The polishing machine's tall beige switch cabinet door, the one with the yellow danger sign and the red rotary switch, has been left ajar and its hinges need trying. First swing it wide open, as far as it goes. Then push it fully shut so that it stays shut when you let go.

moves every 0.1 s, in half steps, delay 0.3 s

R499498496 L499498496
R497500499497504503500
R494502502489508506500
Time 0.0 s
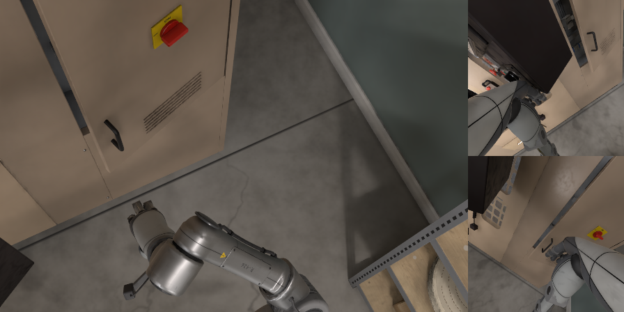C570 R472820319500600500456500590104t509490633i525612635m507613635r489613631e549824286 L391837272500600500544500410104t509510633i525388635m506387635r489387631e319783263

R492504507480512511500
R489508510472520516500
R484514516465526520500
R481520519460530524500
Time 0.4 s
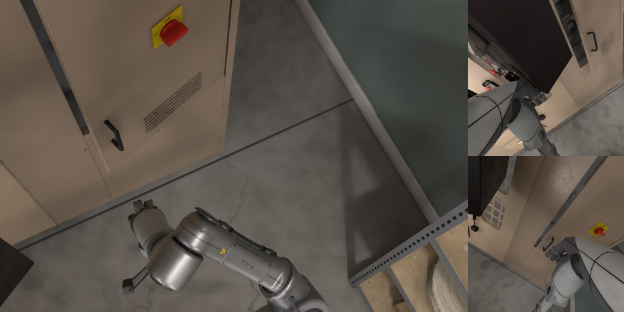C570 R471821319497600494459504591104t509490633i525612635m507613635r489613631e549823286 L391837272500600500544500410104t509510633i525388635m506387635r489387631e319783263

R480524522458534525500
R478526522458536525500
R475528521458536525500
R476532523458538525500
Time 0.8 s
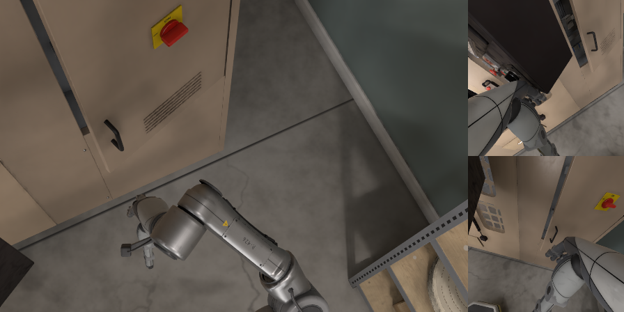C570 R467824323477592469476526594104t509490633i525612635m507613635r489613631e549822286 L391837272500600500544500410104t509510633i525388635m506387635r489387631e319783263

R476534523460538524500
R474534524460538524500e500514500
R475536525460538524500
R475540525462540524500
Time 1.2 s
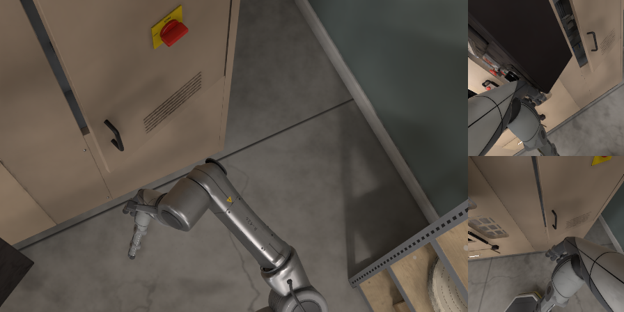C570 R460831328446568451496556582104t509490633i525612635m507613635r489613631e549824286 L391837272500600500544500410104t509510633i525388635m506387635r489387631e319783263

R473542526462540524500
R474542528462540524500
R474542530462540524500
R474544528462542524500
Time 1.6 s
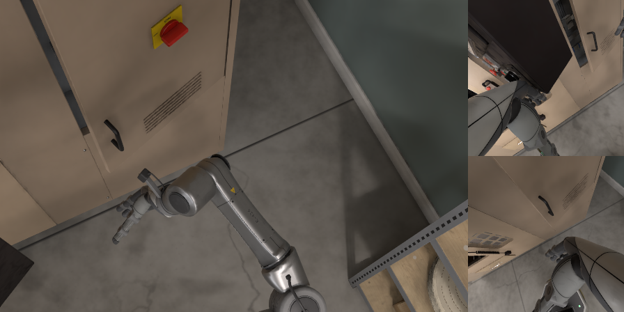C570 R454838334424544452504577564104t509490633i525612635m507613635r489613631e549828285 L391837272500600500544500410104t509510633i525388635m506387635r489387631e319783263

R474546528462542524500
R476546527462542526500
R474546530462542526500
R474546530464542525500
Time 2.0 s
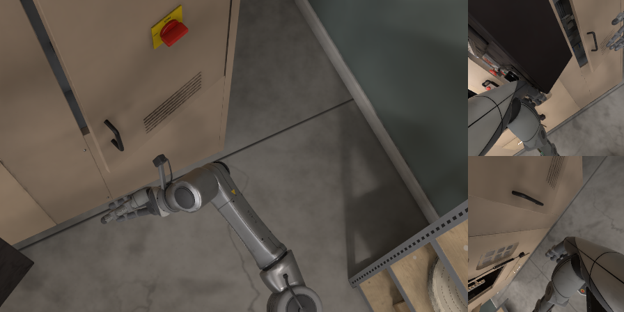C570 R447848343405513472503595532104t509490633i525612635m507613635r489613631e549841285 L391837272500600500544500410104t509510633i525388635m506387635r489387631e319783263

R475548532464542525500e494552489
R476548529465542527500e494550487
R476548529465544527500e491554486
R476548529467544526500
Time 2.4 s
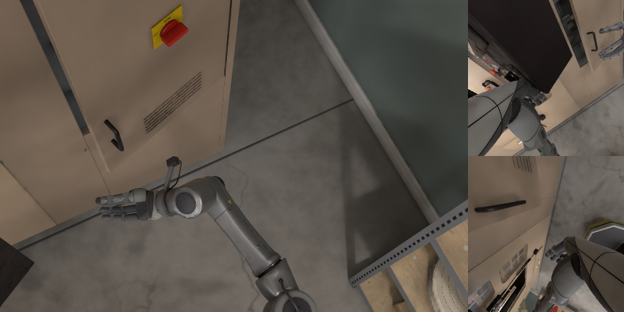C570 R442857351400492499492599508104t509490633i525612635m506613635r489613631e548851284 L391837272500600500544500410104t509510633i525388635m506387635r489387631e319783263

R476546527467542526500
R477546527467542528500
R477546527467544528500
R477544525467544528500
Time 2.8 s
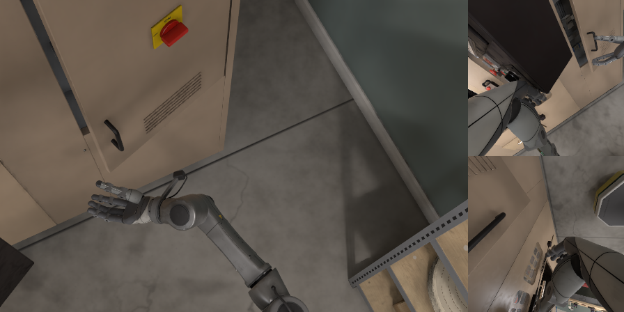C570 R437867360409476535470595487104t509490633i525612635m506613635r489613631e546863281 L391837272500600500544500410104t509510633i525388635m506387635r489387631e319783263

R478540522470544529500
R478538522470544531500
R477536520470544531500
R479532518472544531500e483454561
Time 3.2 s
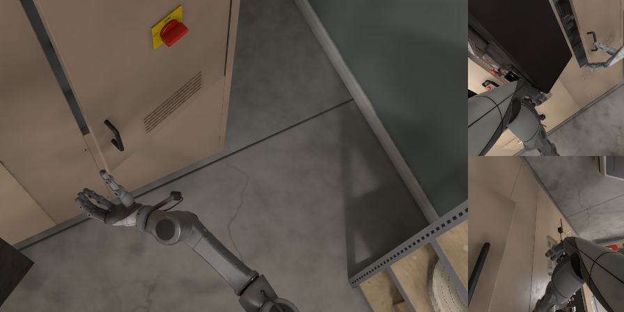C570 R433878368432471568444580478104t509490633i525612635m506613635r489613631e543871280 L391837272500600500544500410104t509510633i525388635m506387635r489387631e319783263

R482530517475544532500e473476556
R484530516476546534500
R483528512477546533500
R484526508480544534500
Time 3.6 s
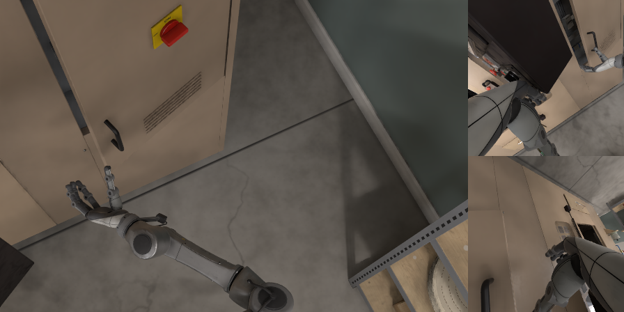C570 R430887374467476591420559486104t509490633i525612635m506613635r489613631e539868288 L391837272500600500544500410104t509510633i525388635m506387635r489387631e319783263

R485522505483544536500
R485520505483546537500
R484520503486546539500
R485522501490546539500e406586485
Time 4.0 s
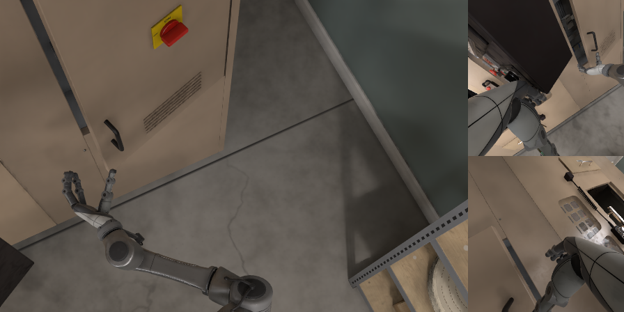C570 R429894378505489599406534508104t509490633i525612635m506613635r489613631e529878293 L391837272500600500544500410104t509510633i525388635m506387635r489387631e319783263

R487522500494548538500e401580483
R487522498496548539500e396574479
R487528498499546540500e395564477
R489530498503546541500e395552477
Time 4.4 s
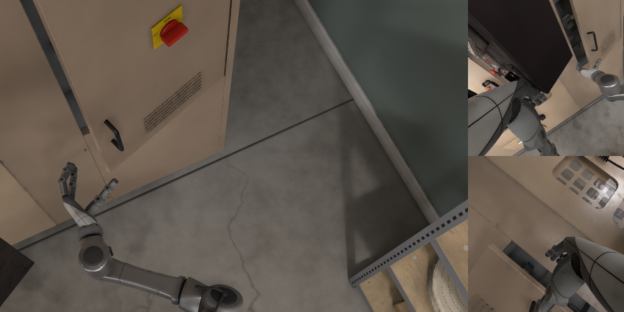C570 R427901379539506592408508539104t509490633i525612635m506613635r489613631e512897291 L391837272500600500544500410104t509510633i525388635m506387635r489387631e319783263

R491534499507546540500e398542480
R492538501511546539500e402530485
R494538502514542535500
R499536503515536531500
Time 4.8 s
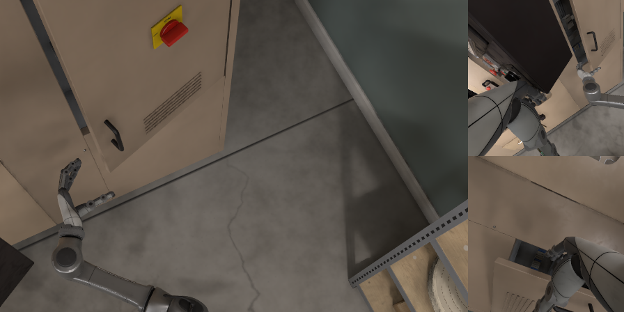C570 R426909378564523573429482568104t509490633i525612635m506613635r489613631e490911286 L391837272500600500544500410104t509510633i525388635m506387635r489387631e319782263

R501530502514528523500
R503524501511520515500
R503514501507512508500
hold
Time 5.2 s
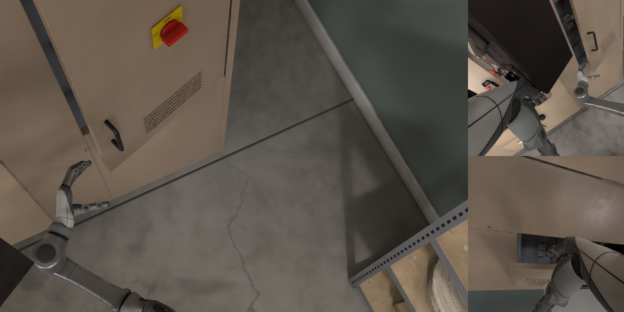C570 R426919379576535555459460582104t509490633i525612635m506613635r489613631e472916283 L391837272500600500544500410104t509510633i525388635m506387635r489387631e319782264

hold
R501496497500500500500
hold
hold
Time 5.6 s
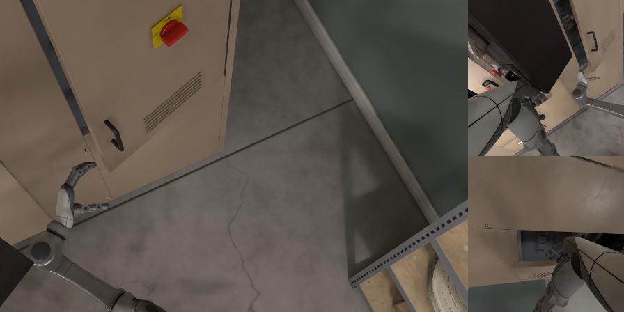C570 R426922379578537551468455583104t509490633i525612635m506613635r489613631e467916283 L391837272500600500544500410104t509510633i525388635m506387635r489387631e319782263

R501496496
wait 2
R498496501
R493496511
R488496521500498500500
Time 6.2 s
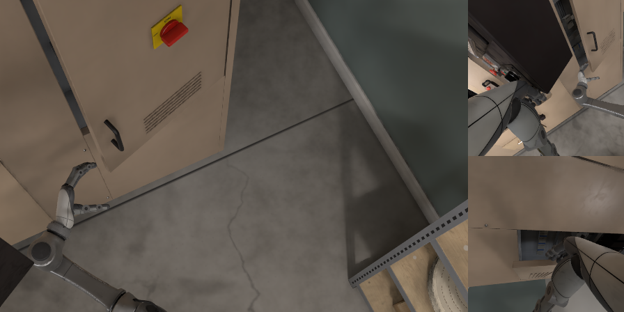C570 R427922379578537551468455583104t509490633i525612635m506613635r489613631e467916282 L391837272500600500544500410104t509510633i525388635m506387635r489387631e319782263

R486496534500496500500
R490496546500496500500
R505496547
R518496540500500500500
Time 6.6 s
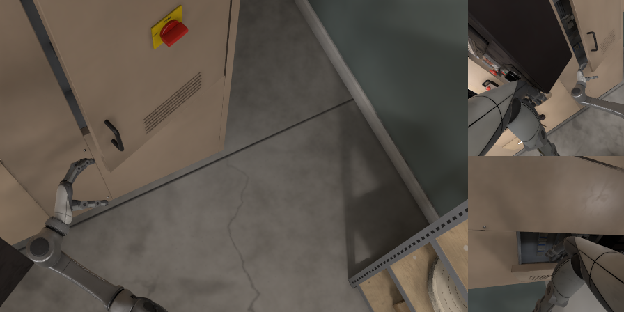C570 R425921382578537551467455583104t509490633i525612635m506613635r489613631e465915284 L391837272500600500544500410104t509510633i525388635m506387635r489387631e319782263

R527496524501502502500
R532494506501504502500
R528496490501502502500
R523498480501500504500
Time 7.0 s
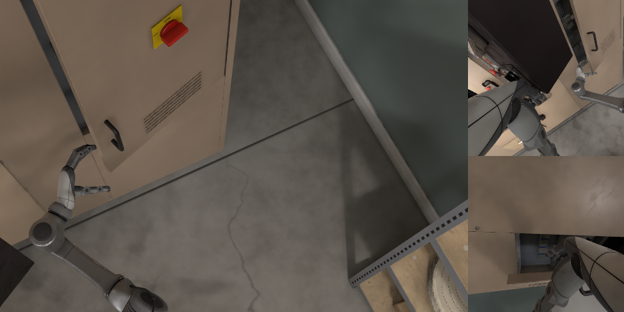C570 R427921392578537551467455583104t509490633i525612635m506613635r489613631e464912290 L391837272500600500544500410104t509510633i525388635m506387635r489387631e319782263

R527498468500502506500
R534496457499504511500
R546496444500504519500r499497501e546520461
R558494436500506523500r499497501e553520452
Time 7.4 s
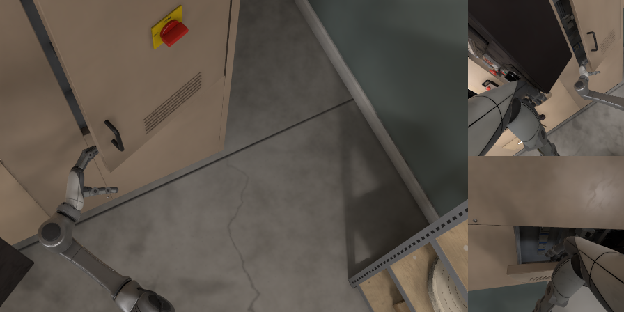C570 R433921390577539551469454583104t509490633i525612635m506613635r490615631e468913288 L391837272500600500544500410104t509510633i525388635m506387635r489387631e319782263

R569494434499508528500
R575494434500510532500
R575496441501510534500r499497501
R575494447503510533500
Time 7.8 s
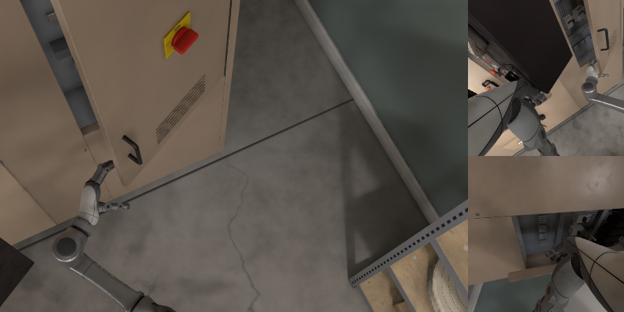C570 R444921378571551548479451584104t509490633i525612635m506613635r489614631e478917279 L391837272500600500544500410104t509510633i525388635m506387635r489387631e319782263

R573492454503512533500r500499500e543508445
R571494459503512533500r501501499e538504449
R571492465505512532500e534502450
R572490469505514532500e531500454
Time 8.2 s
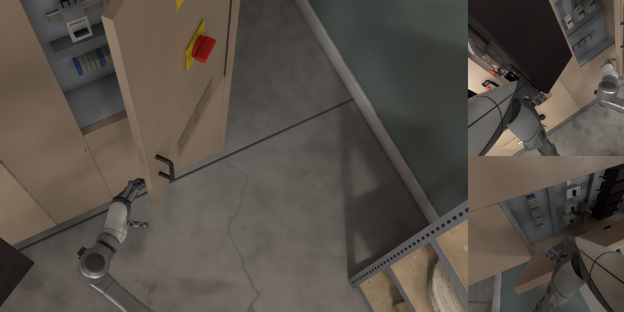C570 R460921365559568544498447585104t509490633i525612635m506613635r488612632e490921263 L391837272500600500544500410104t509510633i525388635m506387635r489387631e319783263

R573492473504514530500
R575492479504514530500r499500501
R575490483507514532500
R576490487507514532500
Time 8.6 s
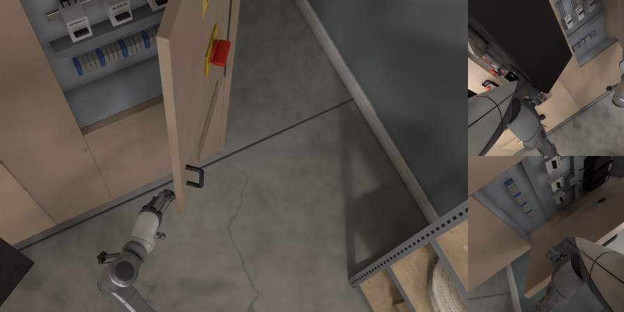C570 R475920358543580541519447583104t509490633i525612635m506613635r490613631e498922252 L391837272500600500544500410104t509510633i525388635m506387635r489387631e319783263

R577490491507514532500e524492473
R578488494508514531500e526490478
R580488500508514529500
R584488503508516529500
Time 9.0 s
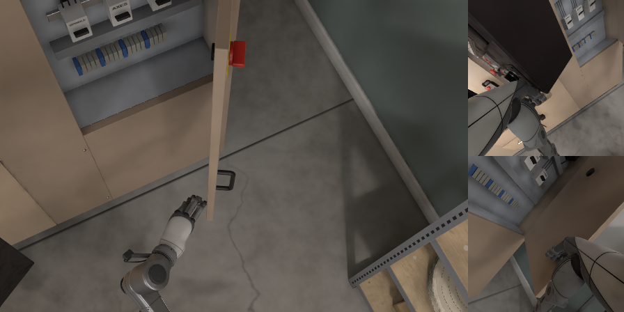C570 R492919355526587541540451578104t509490633i525612635m506613635r489614632e504921242 L391837272500600500544500410104t509510633i525388635m506387635r489387631e319783263

R585488509508516531500r499500499
R587488513508516531500e520490504
R589486518510516528500e523488511
R591486524510518528500e519488519
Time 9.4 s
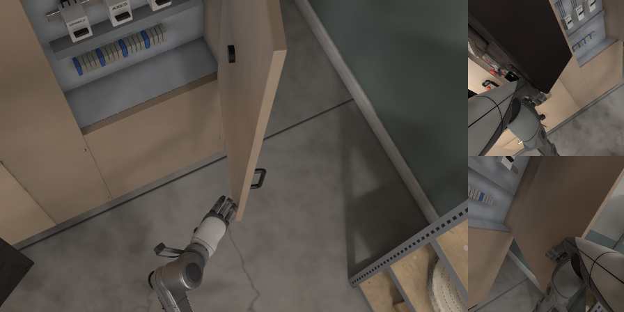C570 R509917356509589544559459570104t509490633i525612635m506613635r489613632e509919238 L391837272500600500544500410104t509510633i525388635m506387635r489387631e319783263

R593486530510518528500e518486528
R594486534510516528500r500501500e518486534
R593486538512516528500e519484542
R590488541511516526500e519482549
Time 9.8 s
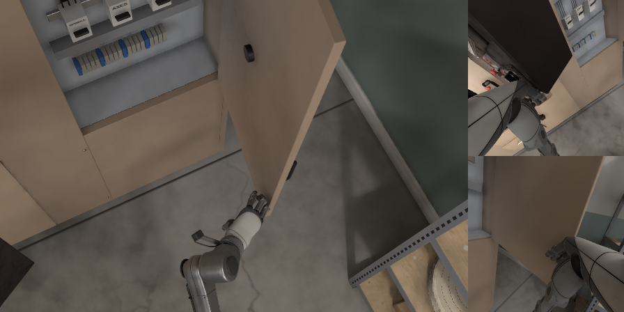C570 R529914361494587550575471559104t509490633i525612635m506613635r489613631e514916240 L391837272500600500544500410104t509510633i525388635m506387635r489387631e319783263

R584488543510516522500e517480551
R576488542506514519500e516480552
R564490539508512516500
R554490534507510515500
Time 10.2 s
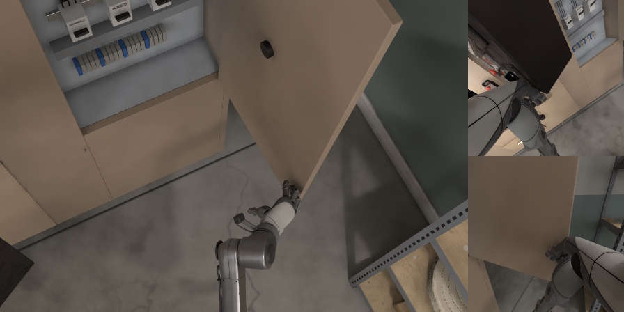C570 R549912371481580557586485549104t509490633i525612635m507612635r489614631e519912248 L391837272500600500544500410104t509510633i525388635m506387635r489387631e319783263

R546492531506508511500
R539492529503506509500
R533494523503506508500
R526494521504506505500
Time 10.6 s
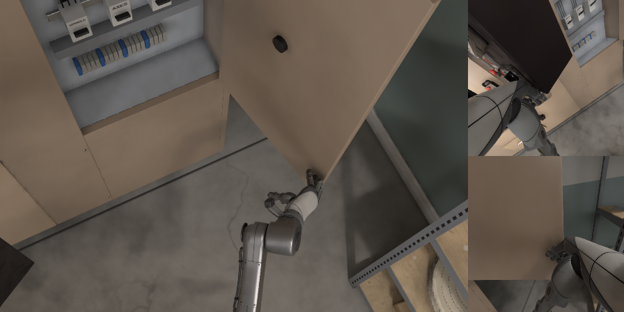C570 R562910380475574563591495541104t509490633i525612635m507613635r489614631e522908258 L391837272500600500544500410104t509510633i525388635m506387635r489387631e319783263

R518496515503504503500
R512494511501502502500
R508496504501502502500
hold
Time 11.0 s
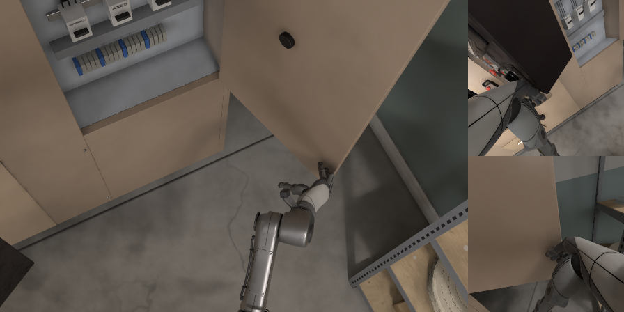C570 R569910385473571566592500538104t509490633i525612635m507613635r489614631e524904265 L391837272500600500544500410104t509510633i525388635m506387635r489387631e319783263

hold
hold
hold
hold
R497498497
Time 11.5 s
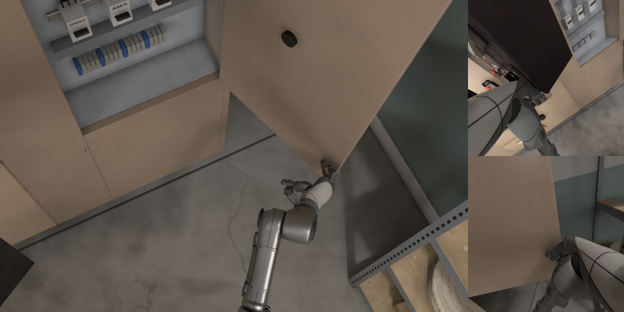C570 R571909387473570566593501537104t509490633i525612635m507613635r489614631e524903267 L391837272500600500544500410104t509510633i525388635m506387635r489387631e319783263

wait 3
R500496500
R505496502
R508496504501502502500
R508496504
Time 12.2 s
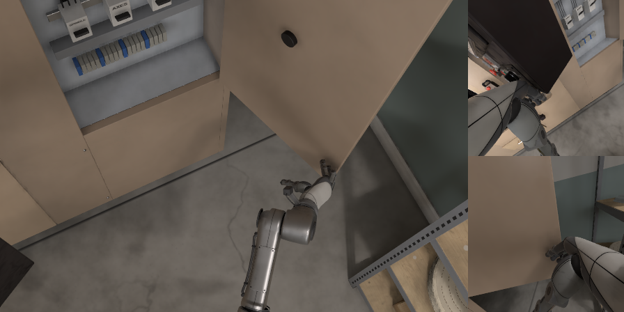C570 R571909387473570566593501537104t509490633i525612635m507613635r489614631e524903267 L391837272500600500544500410104t509510633i525388635m506387635r489387631e319783263

R506496504
R508496504501500502500
R508496506
R508494506
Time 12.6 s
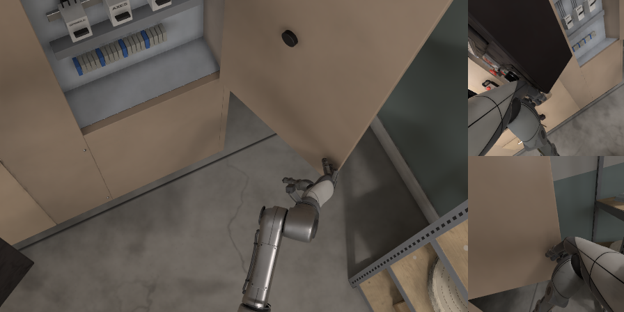C570 R572909388473570566593501536104t509490633i525612635m507613635r489614631e524902269 L391837272500600500544500410104t509510633i525388635m506387635r489387631e319783263

R508496504
R508498504502502499500
R508498506
R507498508i501506498
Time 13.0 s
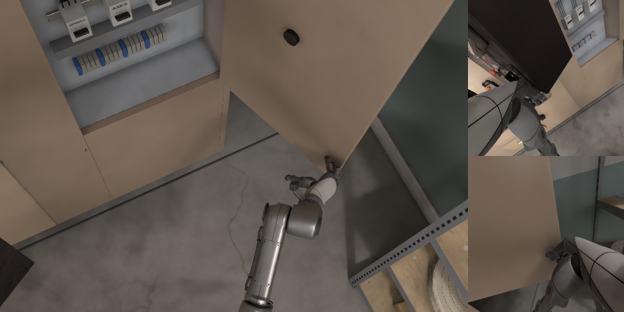C570 R574909390472569567593502536104t509490633i524610635m507613635r489614631e525901271 L391837272500600500544500410104t509510633i525388635m506387635r489387631e319783263

R497500499i502509497
Ri502511496m501504499
Ri502510497
R499498498m500501500
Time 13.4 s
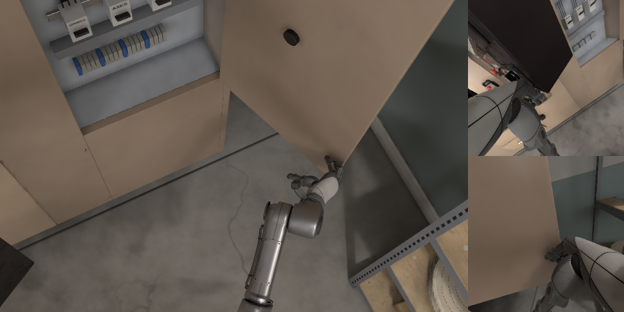C570 R575909390474569567594502535101t509490633i523606637m506610636r489614631e525900272 L391837271500600500544500410104t509510633i525388635m506387635r489387631e319783263

Ri502511496
Ri502511496
R503496490501498502500i502512495
R506496468503500508500i502513495
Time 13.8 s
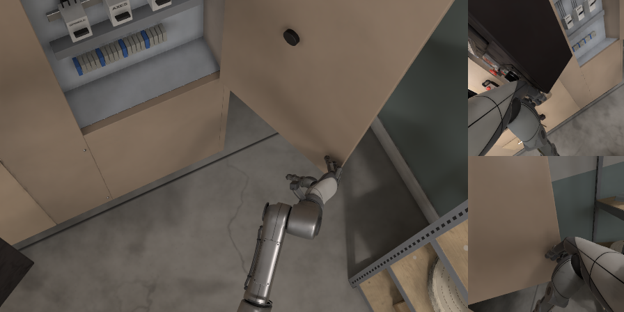C570 R574909390473569567593502535104t509490633i524608636m507613635r489614631e525901271 L391837272500600500544500410104t509510633i525388635m506387635r489387631e319783263

R517496450505502513500i502513495
R531498441506502519500i500505498
R546496450510502522500i499497501
R560494477512502523500i499494502
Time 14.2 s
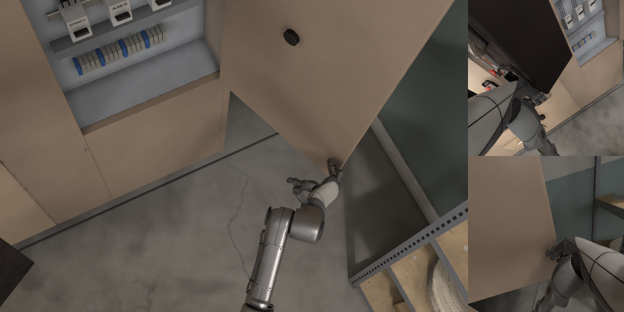C570 R576909386471567568593505535104t509490633i526616634m506613635r489614631e525901269 L391837272500600500544500410104t509510633i525388635m506387635r489387631e319783263

R563492510514500523500
R555492538514498523500
R540490554514498523500i500503499
R519488563514496523500
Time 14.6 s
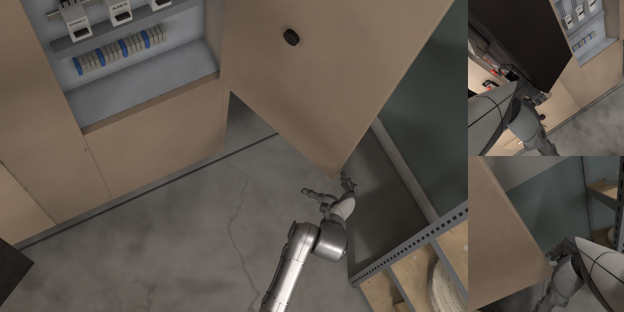C570 R586908379461555574592518535104t509490633i525610635m506613635r489614631e530900263 L391837271500600500544500410104t509510633i525388635m506387635r489387631e318783263

R499488559513494521500
R479486545513494519500
R470490523509494514500
R472494497
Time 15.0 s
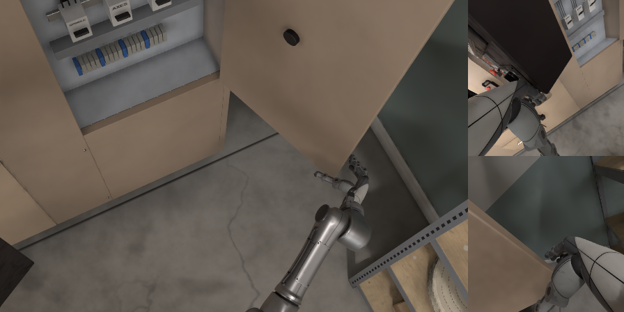C570 R593906392449538577586530542104t509490633i525610636m506613635r489614631e535888276 L391837272500600500544500410104t509510633i525388635m506387635r489387631e318783263

R472498474500496500500
R464498457501492496500
R452500445501486491500
R438500435502482489500i500502499
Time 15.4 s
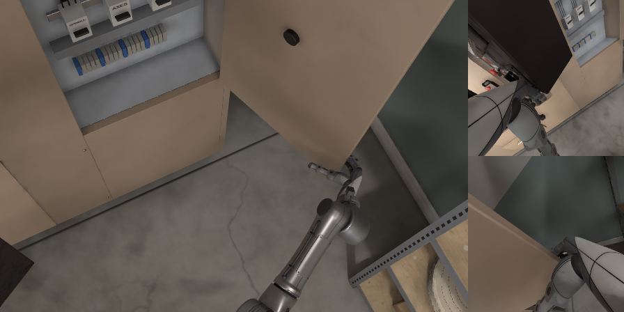C570 R587905396444530577582534546104t509490633i525611635m506613635r489614631e533885281 L391837272500600500544500410104t509510633i525388635m506387635r489387631e318783263

R427502430502478487500
R421502430502476487500i500503499
R418502433504474486500
R417504437505474484500i500504499
